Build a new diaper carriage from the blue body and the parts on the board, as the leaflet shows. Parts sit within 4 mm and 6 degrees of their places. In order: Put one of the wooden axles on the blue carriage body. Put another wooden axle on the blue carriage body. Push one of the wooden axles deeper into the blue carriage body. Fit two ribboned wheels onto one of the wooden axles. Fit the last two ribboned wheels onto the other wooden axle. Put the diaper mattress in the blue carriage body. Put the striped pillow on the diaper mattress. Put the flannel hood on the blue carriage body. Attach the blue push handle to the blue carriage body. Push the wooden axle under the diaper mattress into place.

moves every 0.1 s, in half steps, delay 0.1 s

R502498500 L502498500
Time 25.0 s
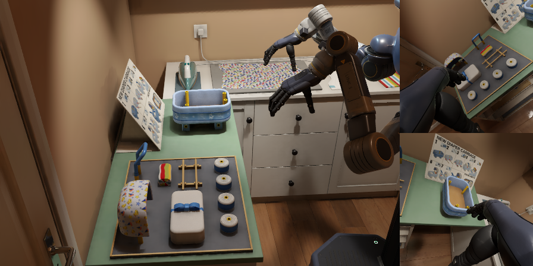C532 R577655624491600497411493545096t515488623i521606624m504606625r487607622l472604602e635643676 L568646518500600500600500491096t515512623i521394624m504394625r487393622l472396602e604645457

R502494500 L502494500
R502480500e498482500 L502480500e500482500
R504464500e500464500 L504464500e500464500
R504452500e500456500 L504452500e500456500
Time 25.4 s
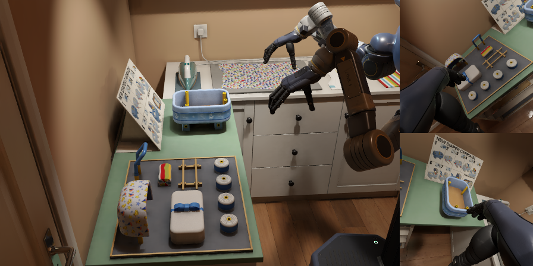C532 R577653624491600497411493545096t515488623i521606624m504606625r487607622l472604602e635641676 L568644518500600500600500491096t515512623i521394624m504394625r487393622l472396602e604643458

R504452500e498458498 L504452500e498458502
R502456500e496460498 L502456500e498460502
R502462500e498462500 L502464500e500464500
R502476500e500470502 L502476498e502474498
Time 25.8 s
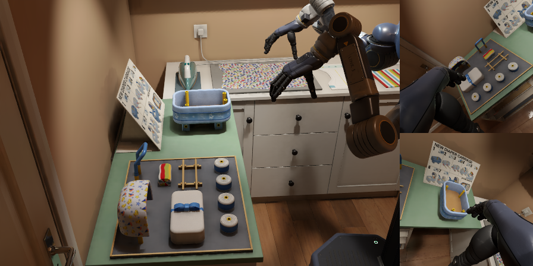C532 R577641624491600497411493545096t515488623i521606624m504606625r487607622l472604602e635631676 L568633519500600500600500491096t515512623i521394624m504394625r487393622l472396602e604634458

hold
hold
hold
hold
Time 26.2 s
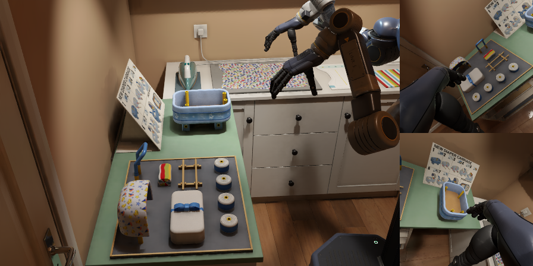C532 R577640624491600497411493545096t515488623i521606624m504606625r487607622l472604602e635628676 L568631518500600500600500491096t515512623i521394624m504394625r487393622l472396602e604630457

hold
B501499500
B504493502
R502498500 L502498502 B510483504
B517473506
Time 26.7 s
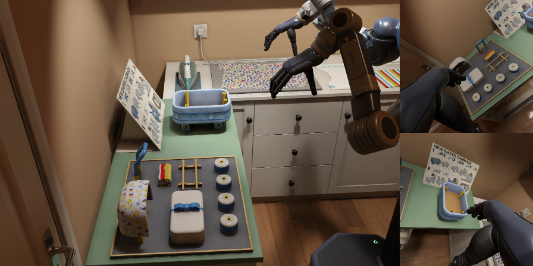C532 R577639624491600497411493545096t515488623i521606624m504606625r487607622l472604602e634628677 L568631518500600500600500491096t515512623i521394624m504394625r487393622l472396602e604630458

B522465508
B526458510
B530453511
B533449512
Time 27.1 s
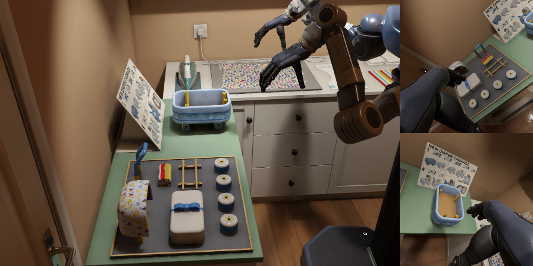C532 R567640638491600497410493543096t515488623i521606624m504606625r487607622l472604602e623628692 L560631532500600500600500494096t515512623i521394624m504394625r487393622l472396602e598630472

B534447513
B534446513
B533447512
B532450512
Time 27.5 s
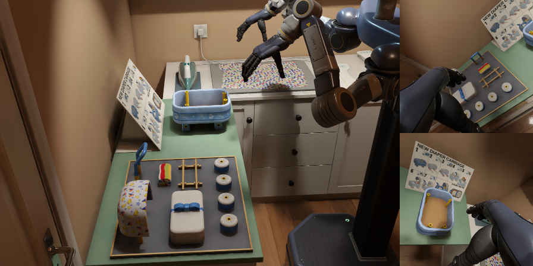C532 R551640658491600496408493539096t515488623i521606624m504606625r487607622l472604602e605628714 L548631552500600500600500498096t515512623i521394624m504394625r487393622l472396602e588630493

B529455511
B524461509
B519468507
B514477505
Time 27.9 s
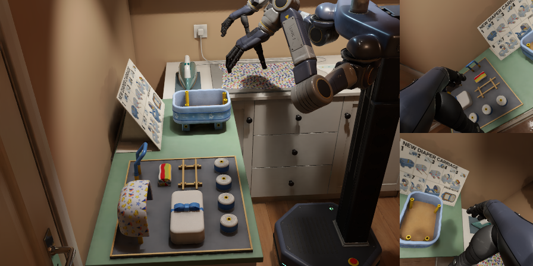C532 R536640676492600496407494536096t515488623i521606624m504606625r487607622l472604602e589628732 L537631570500600500600500501096t515512623i521394624m504394625r487393622l472396602e579630511

B509486503
hold
hold
hold
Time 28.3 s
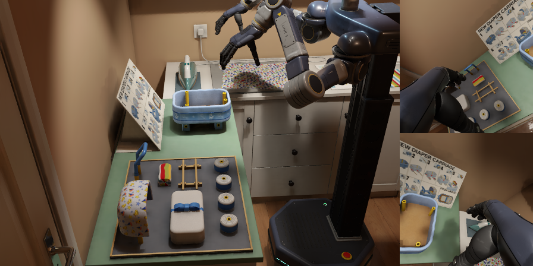C532 R531640681491600496407494535096t515488623i521606624m504606625r487607622l472604602e583627738 L533631575500600500600500502096t515512623i521394624m504394625r487393622l472396602e576630517

hold
hold
hold
Lm500503500
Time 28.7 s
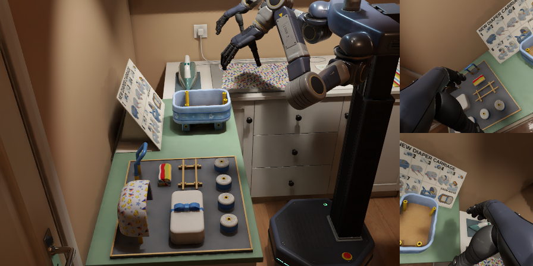C532 R532639680491600496407493535096t515488623i521606624m504606625r487607622l472604602e583628738 L534631574500600500600500502096t515512623i521394624m504394625r487393622l472396602e576630517

R504498498 Li498500500m500520498r500513502l500503502
Li496500500m500547483r501546492l502524507
Li495500500m502556459r502561468l506556494
Lm502540454r502550450l507561465
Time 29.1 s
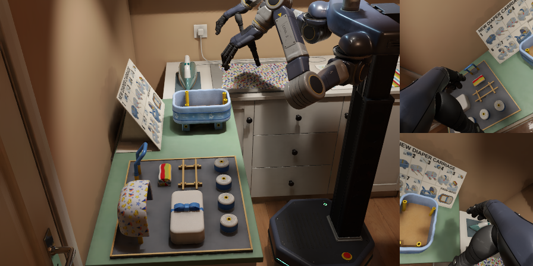C532 R532640680491600496407493535096t515488623i521606624m504606625r487607622l472604602e583628738 L534631574500600500600500502091t515512623i519394624m504417622r488411623l472402606e576630517

Li498500500m502516467r501521456l504539454
Lr501505475l502510464
Lm500500496l500499488
Lr501500496l501500497
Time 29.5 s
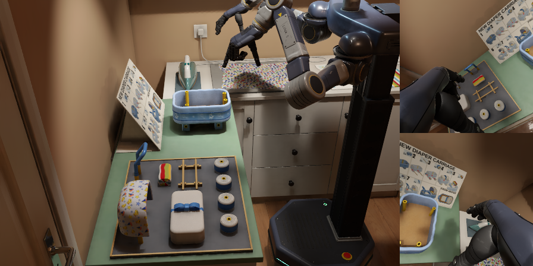C532 R532640680491600496407493535096t515488623i521606624m504606625r487607622l472604602e583628738 L534631574500600500600500502071t515512623i516396624m506456577r489460573l478463569e576630517

Lm500500499l501500498
Ri501500500r500487501l500497502
Ri502500500m501500500r500460494l502476507
Rm502500500r502439468l506444494
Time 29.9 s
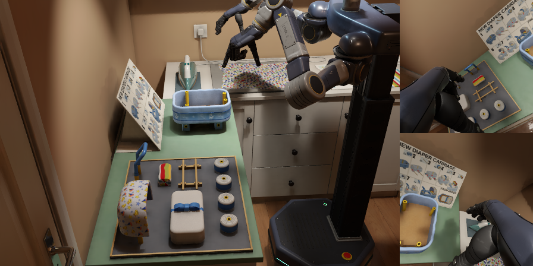C532 R532639680491600496407493535096t515488623i522605624m504606625r487599622l472602603e583628738 L534631574500600500600500502072t515512623i516395624m506456574r490460566l479462561e576630517

Ri502500500m502500500r503449451l507439465 Ll500499499
Rr502475452l504461454
Rr501495474l502490464
Rl500501488
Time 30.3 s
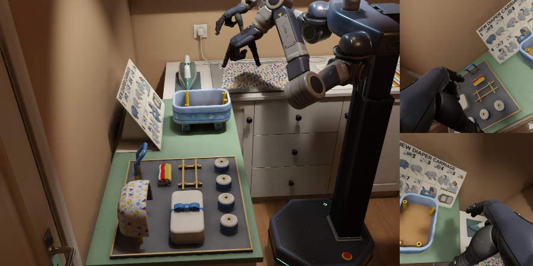C532 R532640680491600496407493535096t515488623i524605624m506606625r490540576l479538575e583628738 L534631574500600500600500502072t515512623i516395624m506456574r490460566l479461560e576630517

Rr500500498l501500497
Rr500500499l501500498 L502502498
L498508494502500498500
L490520490506502496500
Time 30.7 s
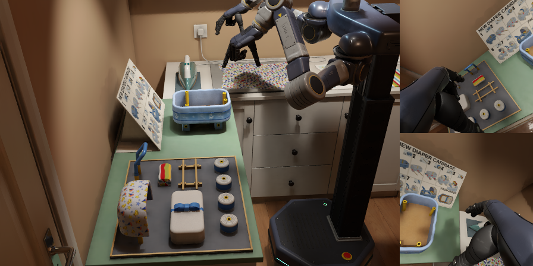C532 R532640680491600496407493535096t515488623i524605624m506606625r490540567l479538562e583628738 L534631574500600500600500502072t515512623i516395624m506456574r490460566l479461560e576630517

L480534482510502496500
Rl500501499 L477548475514502496500
L473560471518502496500e528566481
L471570467520502496500e534576483
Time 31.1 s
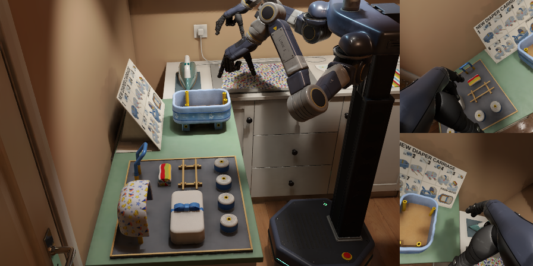C532 R532640680491600496407493535096t515488623i524605624m506606625r490540566l479539560e583628738 L530639571504600507600496500072t515512623i516395624m506456574r490460566l479461560e579640515

L473576463522502497500e540588487
L477582465524500499500e546590491
L479584467522498501500e550588497
L483582470522498505500e552586507
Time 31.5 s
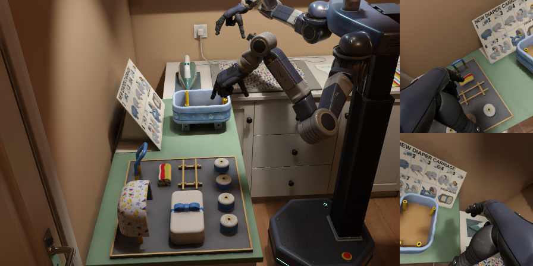C532 R532640680491600496407493535096t515488623i524605624m506606625r490540566l479539560e583628738 L523658563507596526600494498072t515512623i516395624m506456574r490460566l479461560e588658511

L487578474522498505500e552582513
L490572480520496504500e548572517
L494562484516496506500e544562519
L498550488512496506500e536550521
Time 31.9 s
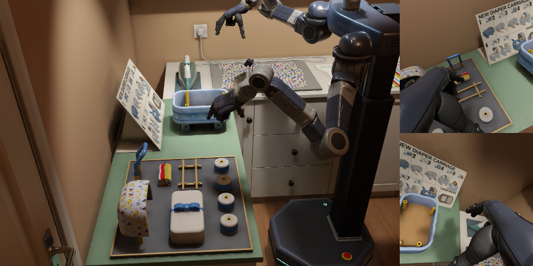C532 R532640680491600496407493535096t515488623i524605624m506606625r490540566l479539560e583628738 L519673559504592540600496499072t515512623i516395624m506456574r490460566l479461560e599676514

L500538492510496504500e526536519
L500524496e516522512
L500512498502498502500e508510506
hold
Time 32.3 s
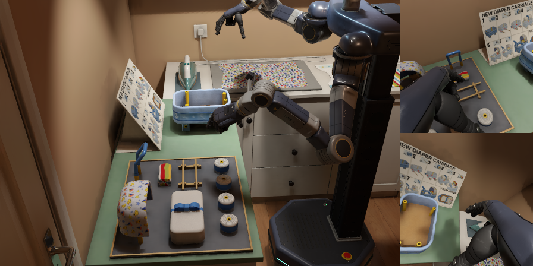C532 R532639680491600496407493535096t515488623i524605624m506606625r490540566l479539560e583627738 L518682557500588547600500502072t515512623i516395624m506456574r490460566l479461560e605684518

hold
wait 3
L504496502
hold
L504498500
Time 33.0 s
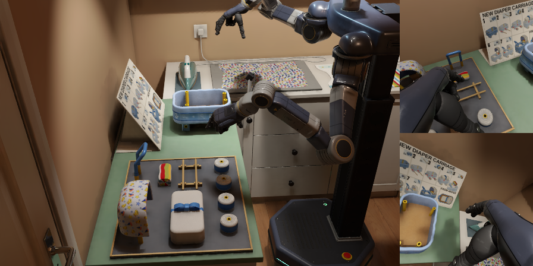C532 R532640680491600496407493535096t515488623i524605624m506606625r490540566l479539560e583628738 L518683557499588547600500502072t515512623i516395624m506456574r490460566l479461560e606685518

hold
hold
R494520512494492506500t500503501i500494501m500497500e528522519 L482522500t500497501i500503501
R481542524490484510500t500511501i500492501m500488500 L458548499t500489501i500511501
R475558535486478514500t500511501i500493501 L444566503t500489501i500511501
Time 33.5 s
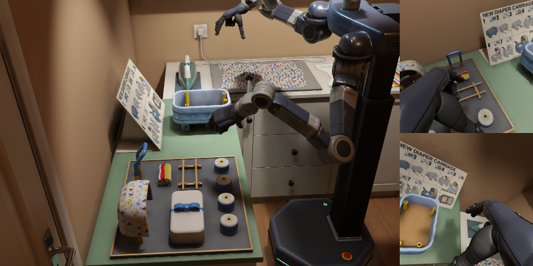C532 R531641681490599494406492533096t515488623i524604625m506606625r490540566l479539560e586629740 L517684556499588547600500502071t515512623i516395624m506456574r490460566l479461560e606685518

R469566539482474516500t500506500i500495500m500495500 L436576503500500500500t500488500i500513500
R469570539482474518500i500499500m500499500e576628512 L434582496t500489500i500513500
R469568537482474518500t500506501i500496500m500497500r500500499l500500499e578624498 L440584493t500487500i500513500
R469568537482474518500t500501500i500499500m500498500r500501500l500499500e570614482 L450588491t500486500i500513500
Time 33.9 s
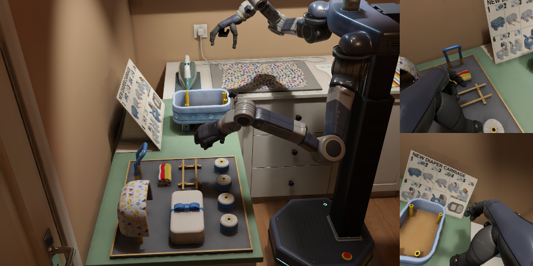C532 R523655688482596479403485517083t515498624i524596626m506596625r490540566l479539560e600654746 L503701556500588547600499502048t515497624i516412625m506456574r490460566l479461560e600688523

R469570537482474518500t500505501i500498500r500500499l500500499e563604469 L458588487t500488500i500512500
R467570539482474518500t500498500i500501500r500500501l500500501e549592461 L470572489t500490500i500512500
R467570539482474518500e533576459 L482550492t500491500i500511500
R469570537484474518500e517560460 L492524494t500491500i500504500
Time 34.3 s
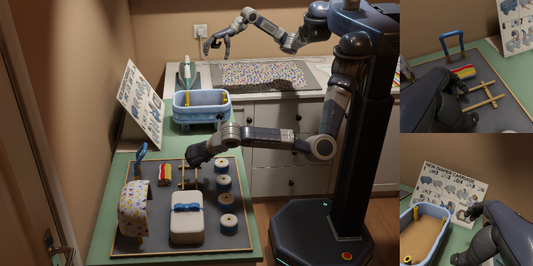C532 R516671696476589461403474500077t515502625i524594626m506594625r490540566l478539559e613677740 L493719554500588547600499501025t515482624i516427625m506456574r490460566l479461560e596689527

R469566537484476518500e503544464 Lt500491500i499504500
R475552529488482514500i500499500 L502498500t500498499i500505499
R486536518492488510500 Lt501487496i502517495m500500498r500500498l500500498
R494516508496494506500 Lt500497499i500503499m500499500r499500500l500501500
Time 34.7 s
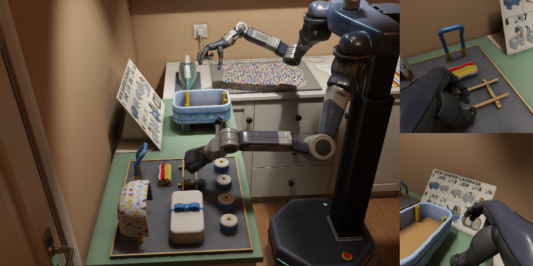C532 R509685703475580446408462487080t515500625i524595626m506594625r490540567l478539560e615687732 L492722554499588547600500502012t515472624i515434625m506457574r490460566l479461560e596689528

Lt501487497i501509497m500500498r500500498l500500499
Lt499505502i498492503m500500501r500500501l500500501
Lt500499500i500501500r500499500
Lt499507502i499493502r500500501
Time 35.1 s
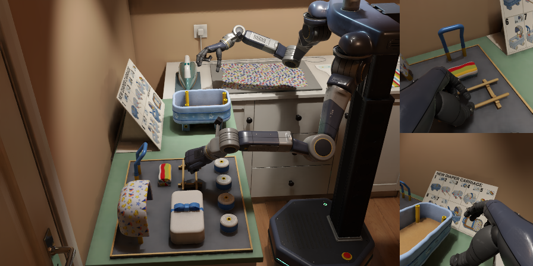C532 R507687704474579444410460485079t515500625i524594626m506594625r490540567l478539560e614688731 L492723554499588547600500502000t516464622i516443623m506456573r490460565l479461559e596689528

Lm500500501
R504498500
hold
hold
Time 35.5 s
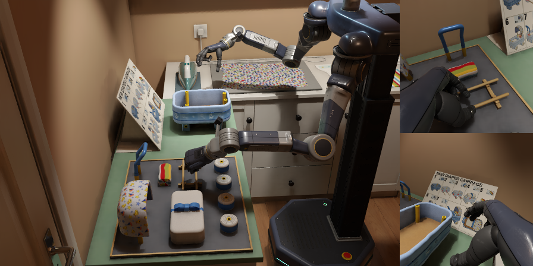C532 R507687704474579444410460485079t515500625i524594626m506594625r490540567l478539560e615688731 L492723554499588547600500502008t515470624i516437625m506456574r490460566l479461559e596689528

hold
L500518504
L498538508
L498542510
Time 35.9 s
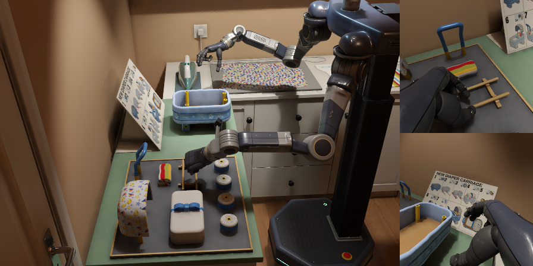C532 R508687704474579444410460485079t515500625i524594626m506594625r490540567l478539560e615688731 L492725554499588547600500502009t515470624i515437625m506456575r490460566l479461559e596690529

L498534510
L500528508
L502522504
L502512502
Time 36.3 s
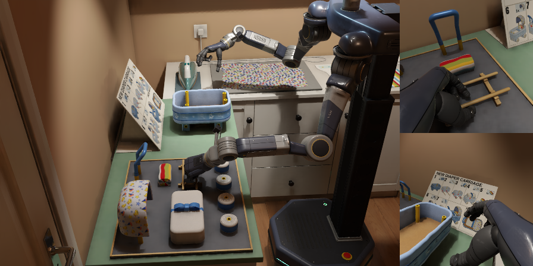C532 R508687704474579444410460485079t515500625i524594626m506594625r490540567l478539560e615688731 L491733556499588547600500502009t515471624i515437625m506456575r490460566l479461559e595692532

L502502502
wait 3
Lt500496500i500502500
L504498500t500495500
Li500503500
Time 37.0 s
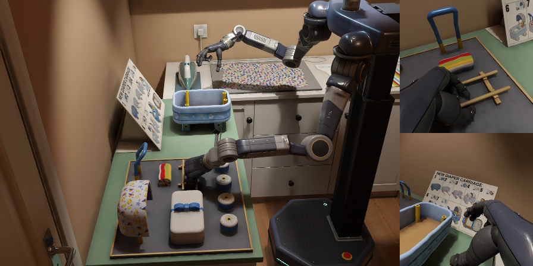C532 R508687704474579444410460485079t515500625i524594626m506594625r490540567l478539560e615688731 L491734557499588547600500502009t515470624i515437625m506456575r490460566l479461559e596692532

Lt500496500i500503500
L502498498500498502500t500497500
Lt500497500i500503500
Lt500501500i500503500
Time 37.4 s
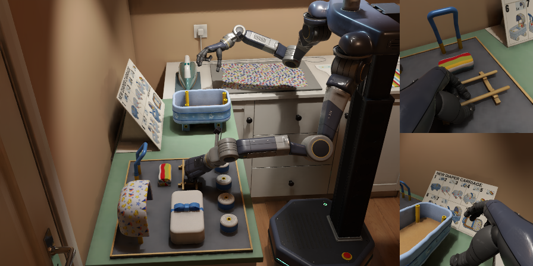C532 R508687704474579444410460485079t515500625i524594626m506594625r490540567l478539560e615688731 L491734557498588547600500503002t515465624i516440625m506456574r490460566l479461559e596693532

Li500503501
Li500503501
Li501504500
Lt500499500i501505499
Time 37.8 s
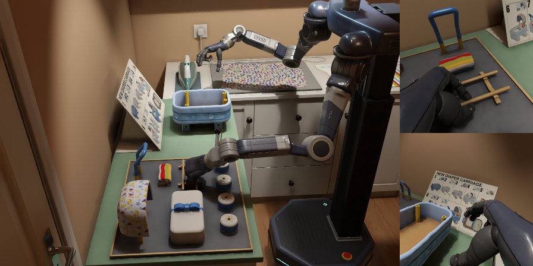C532 R508687704474579444410460485079t515500625i524594626m506594625r490540567l478539560e615688731 L491734557498588547600501503001t515466624i516443626m506456574r490460566l479461559e596693532

Lt500498500i500503499m500500499r500500499
Li500501499l500500499
Lm500500498
Lr500500499
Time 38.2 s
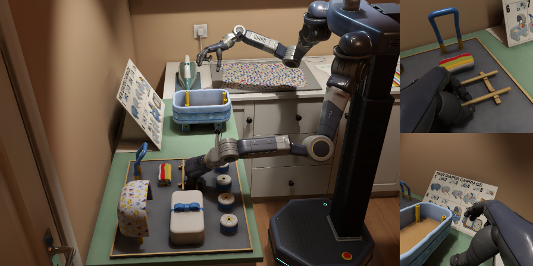C532 R508687704474579444410460485079t515500625i524594626m506594625r490540567l478539560e615688731 L491734556498588547600501503000t515466625i516446626m506456574r490460565l479461559e596693532

hold
hold
L506476506e498492488
L512454516
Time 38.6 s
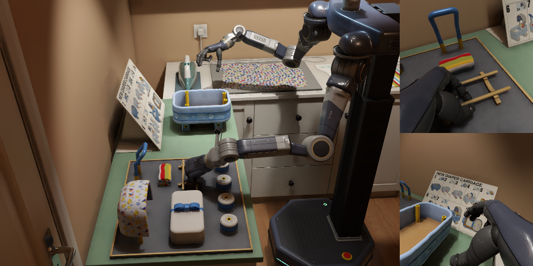C532 R508687704474579444410460485079t515500625i524594626m506594625r490540567l478539560e615688731 L491734556498588547600501503000t515466625i516445625m506456572r490460565l478461559e596693532

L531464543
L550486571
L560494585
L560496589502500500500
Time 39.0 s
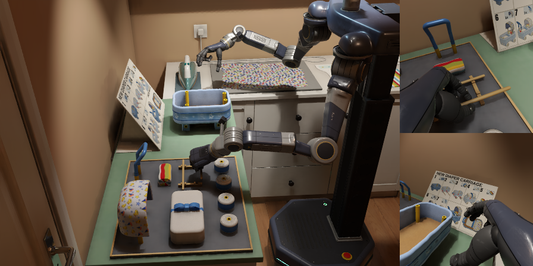C532 R508687704474579444410460485079t515500625i524594626m506594625r490540567l478539560e615688731 L497727566498588547600501503000t515466625i516445625m506456572r490460564l478461558e601696533

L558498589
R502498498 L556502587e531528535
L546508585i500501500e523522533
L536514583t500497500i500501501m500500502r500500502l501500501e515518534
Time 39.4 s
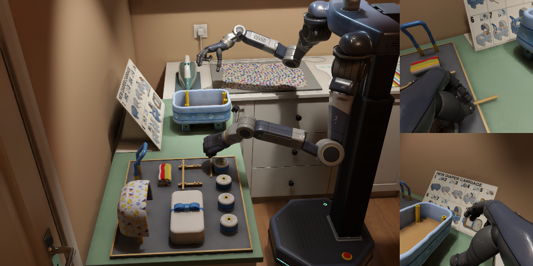C532 R508687704474579444410460485079t515500625i524594626m506594625r490540567l478539560e615688731 L510727586498588547600501503000t515464624i516446625m506456572r490460564l478461558e610703541

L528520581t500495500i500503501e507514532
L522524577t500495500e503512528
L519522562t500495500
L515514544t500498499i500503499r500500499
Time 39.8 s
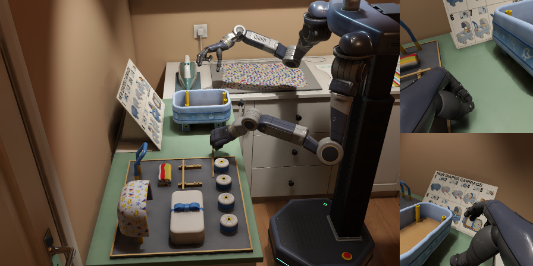C532 R508687704474579444410460485079t515500625i524594626m506594625r490540567l478539560e615688731 L516731604498588547600501503000t515461625i516448626m506456574r490460566l479461559e613707548

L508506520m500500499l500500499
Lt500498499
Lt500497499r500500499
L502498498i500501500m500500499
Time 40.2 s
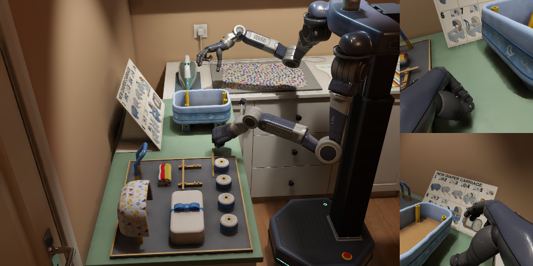C532 R508687704474579444410460485079t515500625i524594626m506594625r490540567l478539560e615688731 L518733610498588547600501503000t515462625i517450625m506456574r490460565l479461559e613708551

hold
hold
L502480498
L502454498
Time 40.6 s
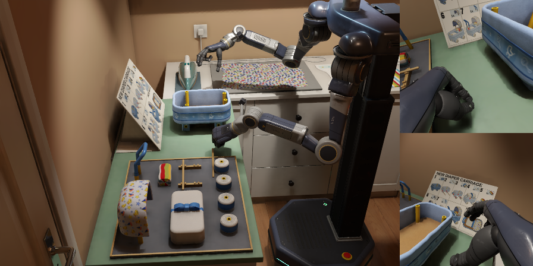C532 R508687704474579444410460485079t515500625i524594626m506594625r490540567l478539560e615688731 L518733610498588547600501503000t515461624i517449626m506456573r490460565l479461559e613708551

L494440480498500500500t500499500i500501500
L483440458494500500500t500504500i499494500m500500501
L474456435490500500500t500509500i498488501r500500501l500500501
L468476421488500500500t500509500i498488500e467472457
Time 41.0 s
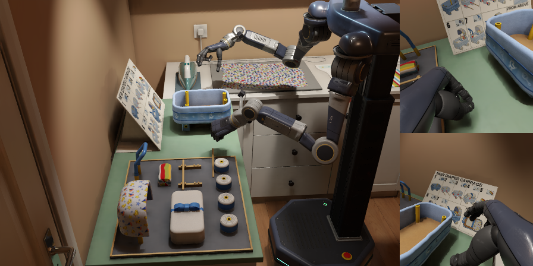C532 R508687704474579444410460485079t515500625i524594626m506594625r490540567l478539560e615689731 L516722605498589545600501503000t515462625i517448626m506456573r490460565l479461559e608705546

L464486413488500500500i499489499m500500501e471470455
L464488413488502500500e475470461
L464488413488500500500
L464488413488500500500
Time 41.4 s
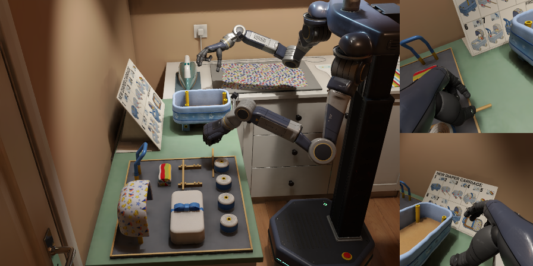C532 R508687704474579444410460485079t515500625i524594626m506594625r490540567l478539560e615689731 L509719589498593538600501503008t515470625i515438626m506456574r490460566l479461559e602699537

L464488415486500500500
L466488417488500500500
L474490433490500500500
L481492454492500500500e484476482
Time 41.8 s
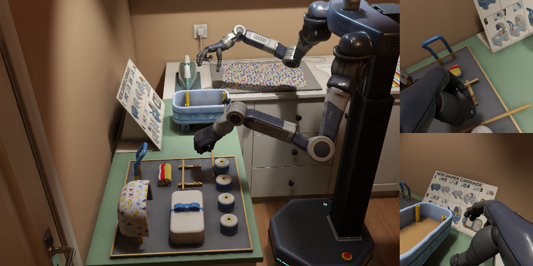C532 R508687704474579444410460485079t515500625i524594626m506594625r490540567l478539560e615689731 L499716568499596528600500503010t515471625i515436625m506456574r490460566l479461559e597693531

L491496476
L498498490
hold
L502498500
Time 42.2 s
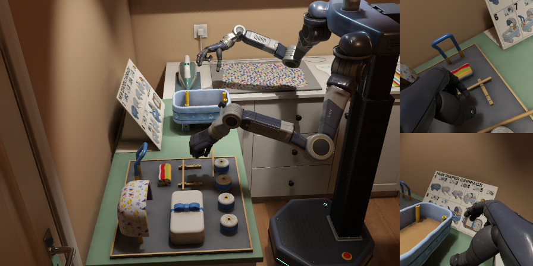C532 R508686704474579444410460485079t515500625i524594626m506594625r490540567l478539560e615689731 L497715561500597525600500502010t515471625i515436625m506456574r490460566l479461559e595690529

Lt500499500
L508502510494500500500i500501500
L515506526486502500500
L525510541478502499500
L531514551474504501500
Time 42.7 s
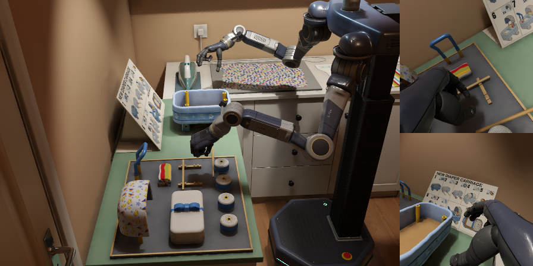C532 R508686704474579444410460485079t515500625i524594626m506594625r490540567l478539560e615689731 L498716563500598520600500502009t515470625i515437625m506456574r490460566l479461559e595690529

L533516555472504501500
L533516553470504499500
L527526545474504499500e486502514
L521538531482502500500e496506512
